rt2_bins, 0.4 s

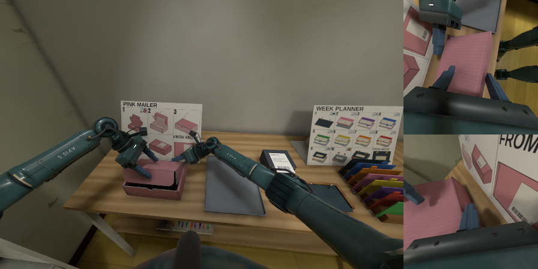R 580 89 64, 14 86 -50, 82 -38 -42, 0. L 480 162 140, -8 -51 -85, -99 14 0, 70. Base. Head -4 38. Camera 115 -6 570, 79 -6 -61, -7 -100 0

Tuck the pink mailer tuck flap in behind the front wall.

0 128 128 128 128 128 128 255 127 128 125 127 121 129 128 128 128 128 128 128
